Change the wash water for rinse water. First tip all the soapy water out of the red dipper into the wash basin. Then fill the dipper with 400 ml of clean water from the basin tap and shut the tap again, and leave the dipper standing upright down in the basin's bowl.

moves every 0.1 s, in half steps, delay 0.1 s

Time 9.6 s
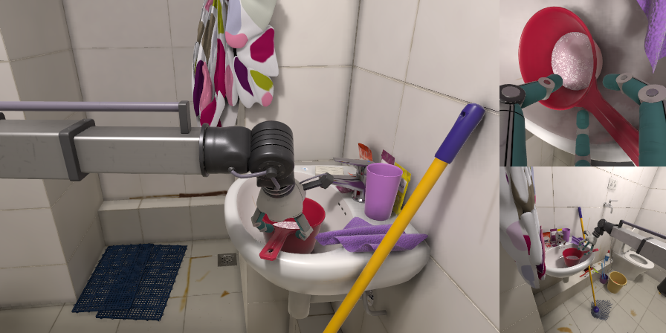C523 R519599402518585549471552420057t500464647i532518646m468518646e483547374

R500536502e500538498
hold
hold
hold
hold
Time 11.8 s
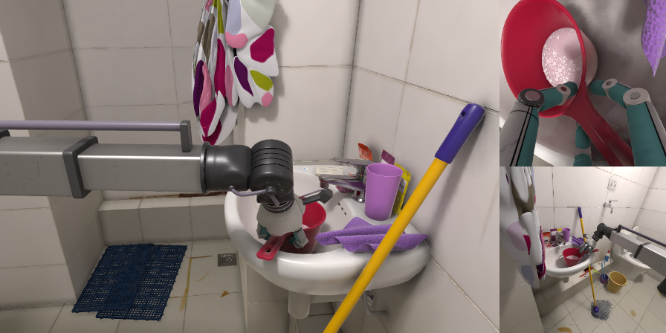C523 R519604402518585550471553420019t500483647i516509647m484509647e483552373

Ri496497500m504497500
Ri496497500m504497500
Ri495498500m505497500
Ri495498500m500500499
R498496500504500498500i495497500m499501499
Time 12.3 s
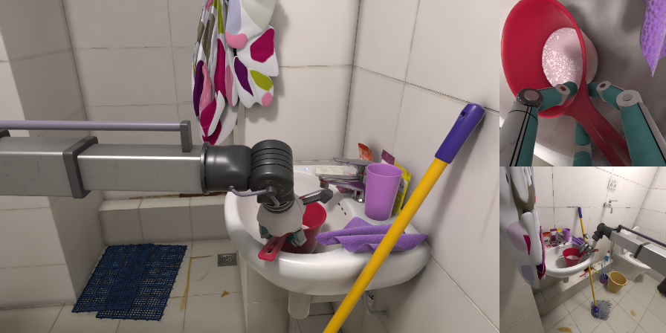C523 R519604401518585550471553420010t500484646i510506647m490506647e483552373

R498492500506500497500i495497500
R492488499510500497500t500502499i497498498m504498499
R488484497512500495500t500508496i490494492m512493494
R481482494514500495500t500514493i483490487m519489489
R479480492514500495500i486491489m515491491
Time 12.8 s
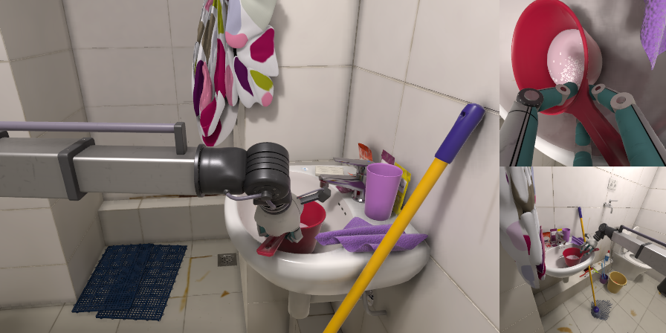C523 R518601401521580556472559424004t500485646i504503645m492505645e479552369

R479482490512500497500t500515493i485490489m515491491
R479486492510500497500t500516491i485489488m517490488
R484490495
R488496497504500498500i486488489
Rt500516492i484489488
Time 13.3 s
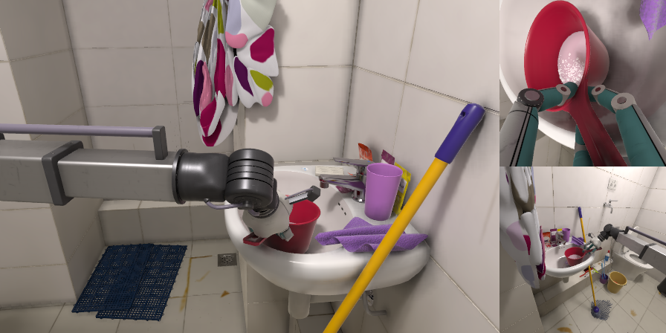C523 R513598400523576561474565429003t500485646i504504645m493505645e474551365

hold
hold
R500496500
R500490500e500494498
R500480498e500482498
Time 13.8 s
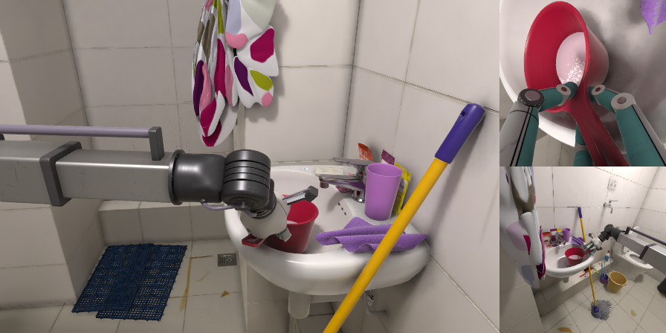C523 R512598399523576561474565429003t500484647i504504645m493505645e473551365

R498466498502500500500e500470498
R498454500e498460496
R500444500e497454494
R500436500e497452492
R500436498e497452492
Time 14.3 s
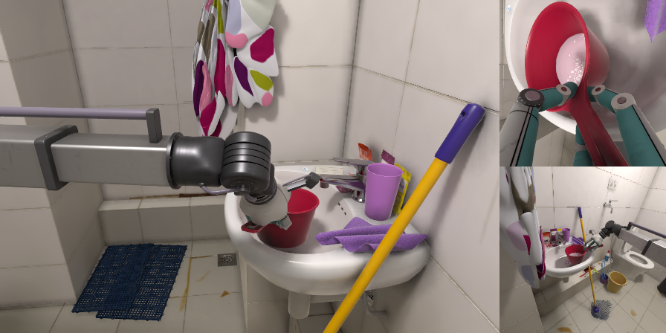C523 R513589399523575562474566430003t500484647i504504645m493505645e473541365

R498442500e498454496
R500442500e498454496
R500442500e500454498
R500440498t500516491e498454496
R498442500e498454498
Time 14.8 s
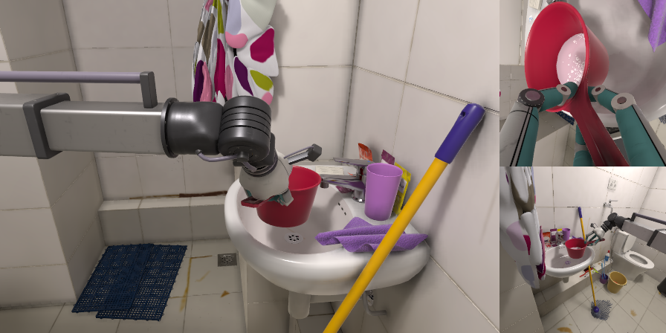C523 R513576399523574563474567430003t500484647i504504645m493505645e473529364

R498442500e498454498
R500442500e500454498
R500444498e500454498
R500442500e500454498
R498444500e498454498
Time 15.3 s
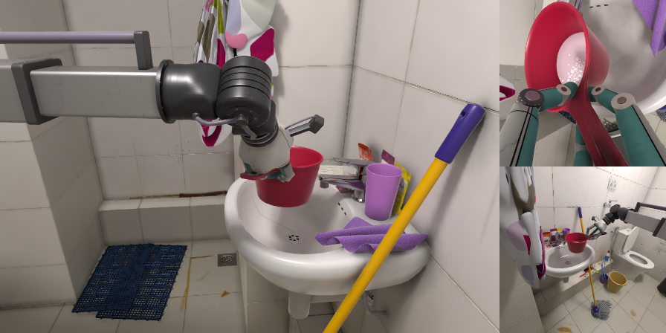C523 R512563399523574563474567430003t500485647i504504645m493505645e473516364

R500448500e500454500
R500458500e502454504
R500470500e502470504
hold
hold
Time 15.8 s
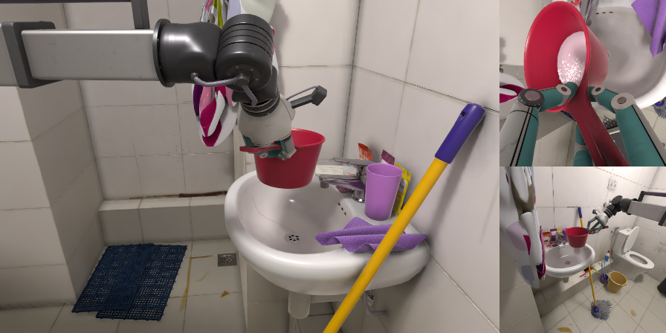C523 R512554400523576561474565429003t500485647i504504645m493505645e473507365

hold
R500502498498500500500t500514493i486490490m514491491
R500508498494500503500t500512493i488491491m512492492
R502518496486496505500t500511494i489492492m511493493
R505526493479490508500i490493493m510493494
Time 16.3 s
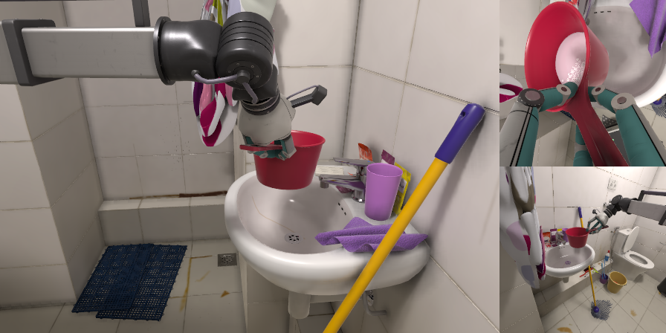C523 R513555399522578559473562427004t500484647i504504645m493505645e475507367

R511530489475482508500t500510494i491493493m509494494
R517530486473476508500t500510495i491493494
R519528486470474507500i492494494m508494495
R519524492470474505500m508495495
R516522499470476503500
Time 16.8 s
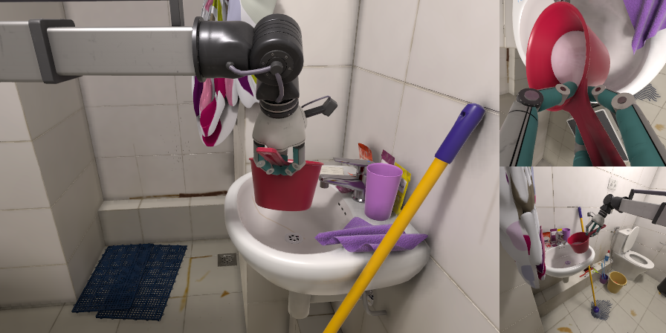C523 R516563396507591540484541410004t500484647i504504645m493505645e487507374

R512518503470478503500t500510495
R511514509470482503500i492494495
R509510511472486502500
R505508514478490500500
R501506514482494500500
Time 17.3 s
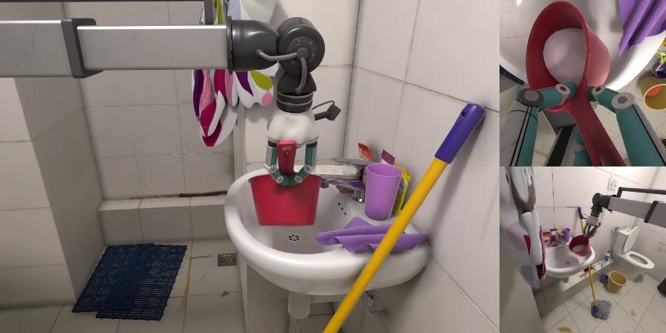C523 R519568397500599515499515401004t500484647i504503645m493504645e494507389

R501502514482498500500
R501500516482498500500
R501500514484500499500
R499500512484500501500
R501500510484500501500m508496496
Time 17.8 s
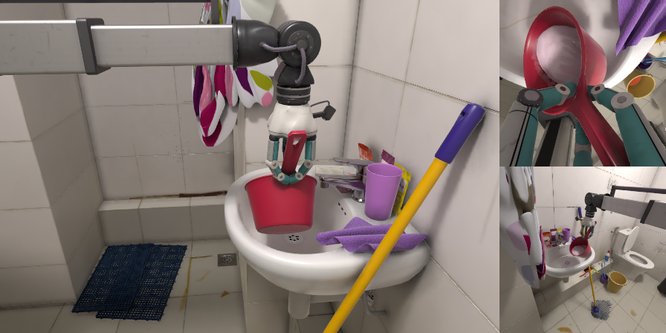C523 R519568400500600499501499400004t500484647i504503645m493504644e494507400

R501498510484500499500
R501496506484500499500
R501494506484500499500
R503496506486500499500
R503494506486500501500
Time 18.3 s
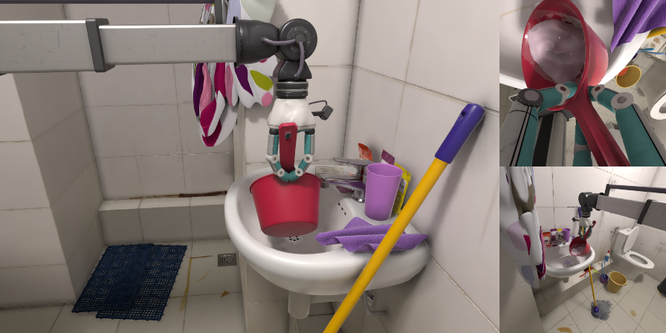C523 R519568401500599485501485401004t500484647i505502645m493505645e494507409

R501492506484500501500t500509496
R503492506484500499500
R503490506484500499500
R503490506484500499500
R503490506484500499500
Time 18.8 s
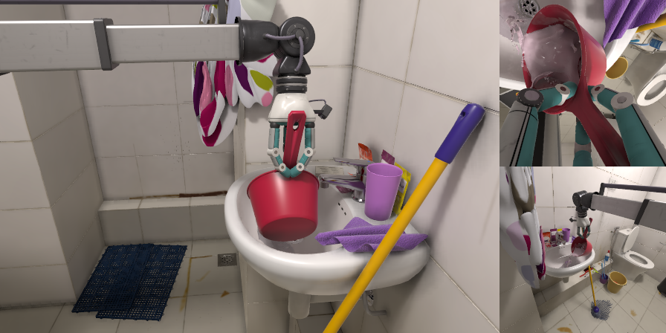C523 R520566402500596471501471404004t500484647i504503645m493504645e495507417

R502488504484500499500
R502486502482502502500
R502486504482502502500
R502486504484500499500m508495495
R502484504484500499500
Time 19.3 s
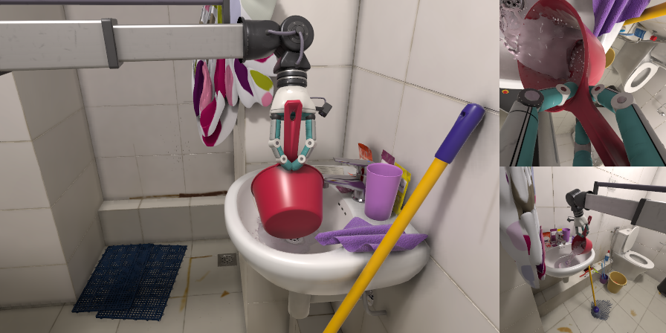C523 R521562403499590457501457410003t500485646i505503645m493504645e496507425

R502484504484500499500
R505484506484500501500
R504482504484500501500
R504480502482500500500
R504480502482500500500
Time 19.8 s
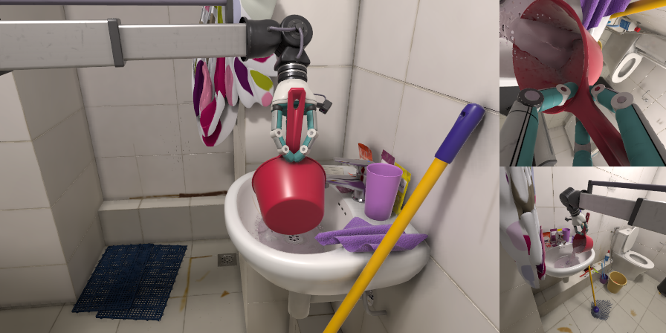C523 R522558404499583444501444417003t500485646i505502645m493504645e498507432

R504480504484500499500
R506480503484500499500
R504478504482500500500
R504476502482500502500
R506478503482500502500
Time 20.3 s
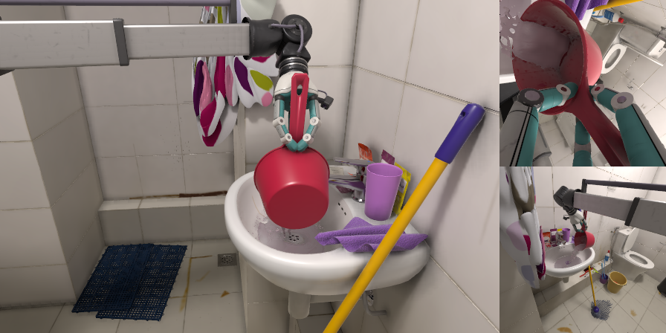C523 R523552404500574433501433426003t500485646i505503645m493504645e499507439

R508476503484500499500
R508474503484500499500
R510470503480500500500
R512466505478500500500
R515456509474500500500
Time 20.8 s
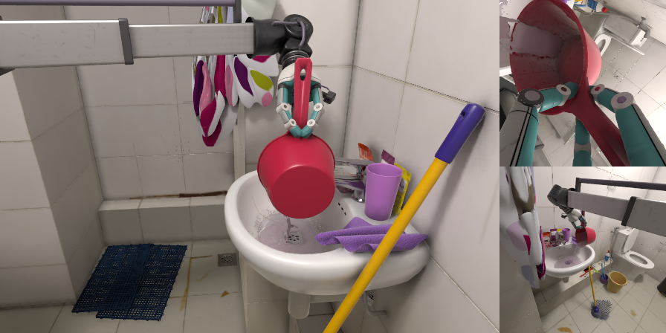C523 R525546404500562422501422438003t500485646i505503645m493504645e502507446

R515446511470500501500
R515446513468500501500
R513450513470500499500
R507460509478500500500
R503474508486500499500
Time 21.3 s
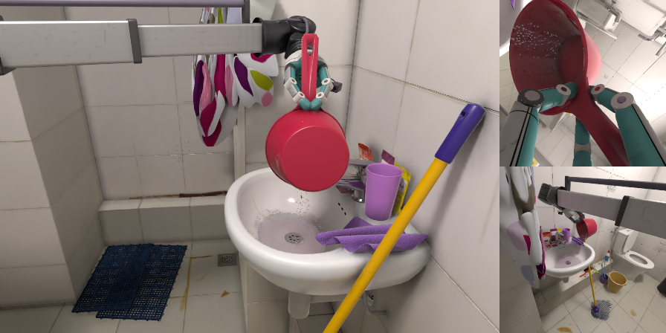C523 R529533407500541409500409459002t500485646i505503645m493504645e505507455

R502486504
hold
R500498500498500500500
hold
hold
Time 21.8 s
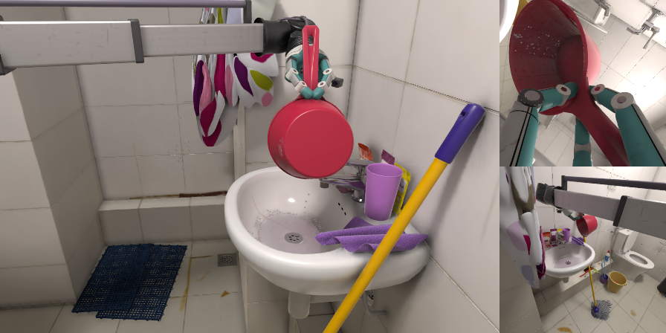C523 R529530407500538407500407462002t500485646i505503645m493504645e506507456

R498508500504500500500
R496516498508500499500
R493528495516502499500
R489542493524504496500
R485560491534504495500
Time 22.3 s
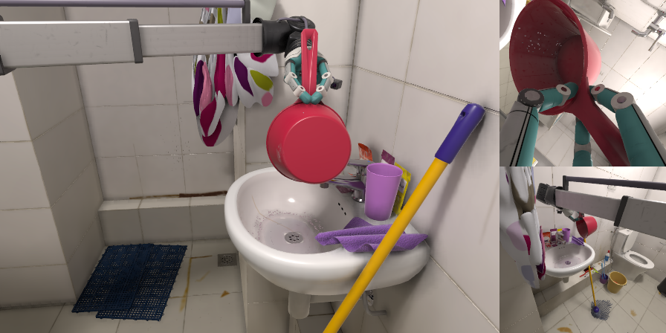C523 R528535407499545411499411455002t500485646i505503645m493504645e505507453

R481570490541504492500
R479578488547506492500
R477578486551506491500
R477574486555506491500
R479568486555506491500
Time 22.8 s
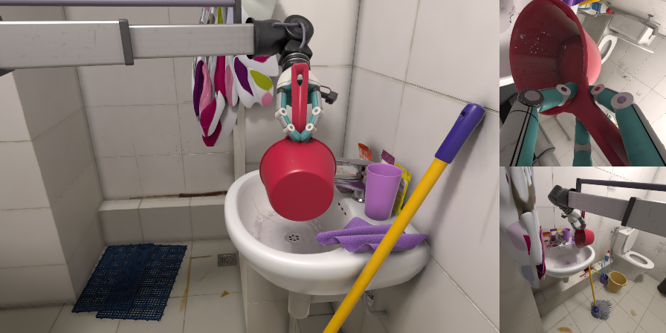C523 R523554405500576435491435425003t500485646i505503645m493504645e498507436

R479558488555506491500
R481548490555506491500
R481538490555506491500
R483528489553506491500
R483516491553506491500
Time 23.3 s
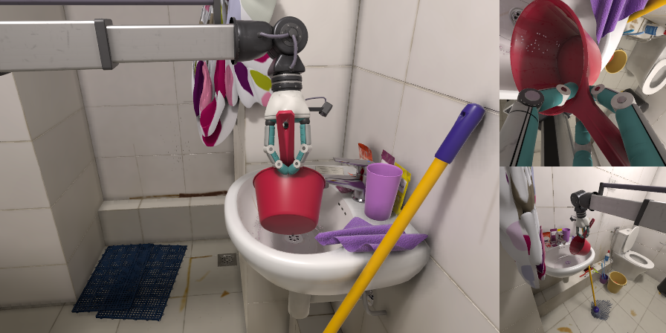C523 R518567403504597477483478404003t500485646i505503645m493504645e490507411

R486506495555506491500
R488494497555506491500
R490484499555506491500
R490472503555506491500
R492462505553506491500
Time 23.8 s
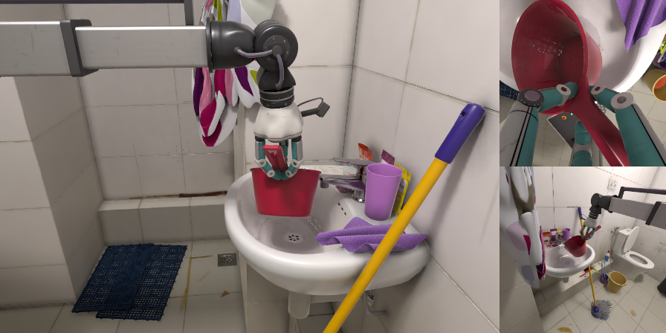C523 R515566403512596525478527406003t500485646i505503645m493504645e482507386

R493456509549506492500
R495452510545504492500
R497456510540504495500
R499462508532502495500
R499472506522502496500
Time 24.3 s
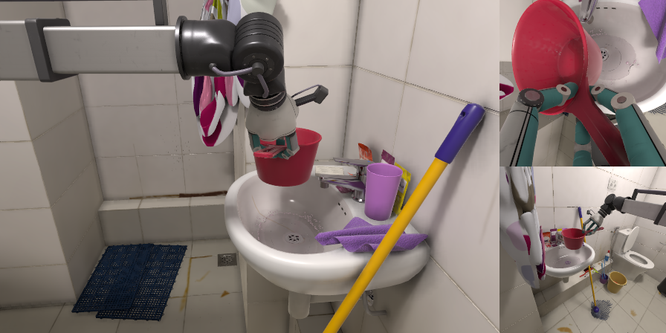C523 R514555406519578559477562425003t500485646i505503645m493504645e477507372

R498482504514502499500
hold
R500496502
hold
hold
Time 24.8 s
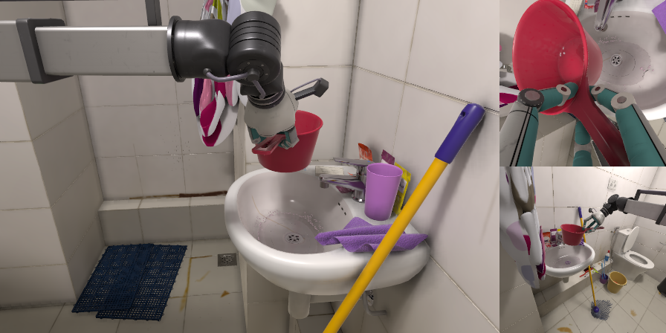C523 R514552407521573565477568431003t500485646i505503645m493504645e476507370

R500500500
R500506500e498506498
R500516500e498518498
R500528500e498530498
R500538500e498538500
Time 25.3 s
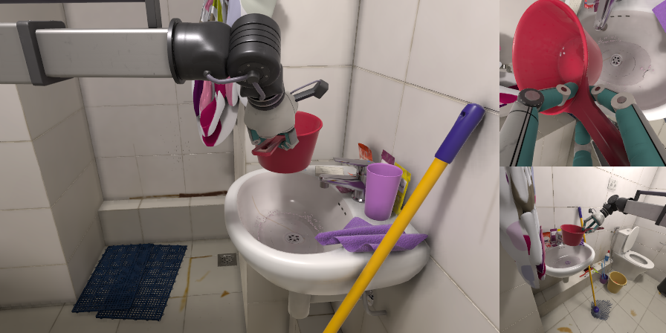C523 R514554407521573565477568431003t500485646i505503645m493504645e476510370

R500548500e500544502
R500558500e500546504
R500558500502500498500e500548504
R500554500e498546500
R498554500e500546500
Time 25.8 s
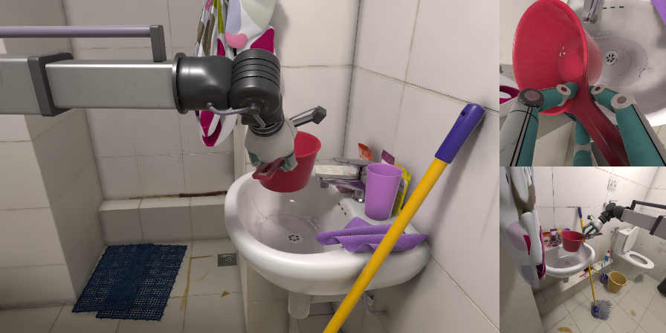C523 R514566407521574564477567430003t500485646i505503645m493504645e476522371

R500552500e500546500
R500552500e502546500
R500554500e502546500
R500554500e502546500
R500554500e502546502
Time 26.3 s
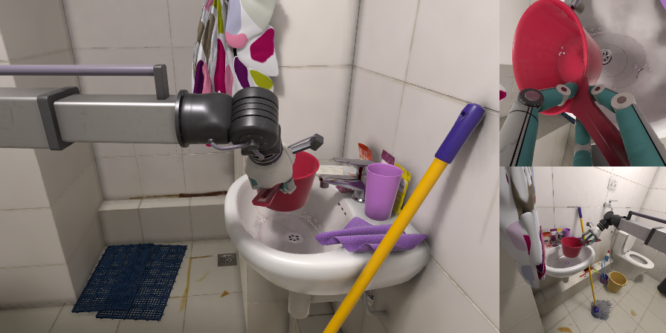C523 R514579407521574564477567430003t500485646i505503645m493504645e476534371

R500552500e502546500
R498552500e500546500
R500554500e502546500
R500554500504500500500e502546500
R500552500e502546500
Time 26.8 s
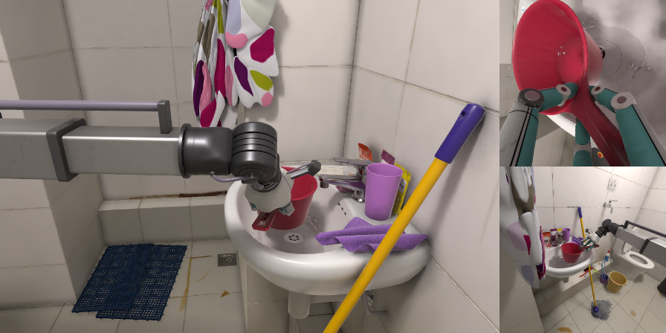C523 R514591407521574564477567430003t500485646i505503645m493504645e476547371

R500548500e500546498
R500540498e497546494
R500528498e500532496
hold
hold
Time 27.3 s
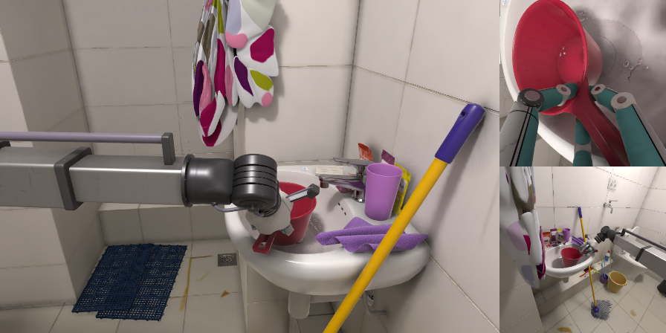C523 R514601407521573565477569431003t500485646i505503645m493504645e476556370

R500498500
hold
hold
R506500501
R512500503
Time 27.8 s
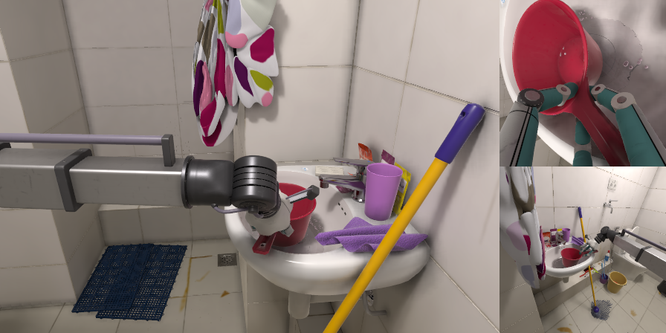C523 R514601407521573565477568431003t500485646i505503645m493504645e477556370

R524502504498500500500
R531506505496500500500
R537510505494500501500
R533512505492500501500
R524510504492500501500
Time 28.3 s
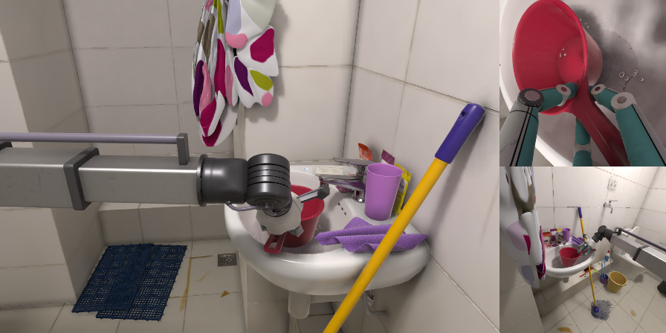C523 R521602408521575563477566429003t500485646i505503645m493504645e484556373

R514506503
R506502499498500500500
hold
hold
hold
